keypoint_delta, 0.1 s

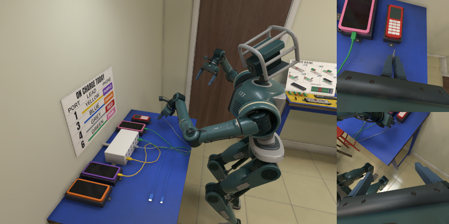R 261 524 1281, -46 82 -34, -60 0 80, 110. L -33 722 1108, -57 80 20, 31 -2 95, 7. Base. Camera 782, 2 52 85, 100 -4 0

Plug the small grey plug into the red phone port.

R500500500 L483512507495499484502499497 B500500500
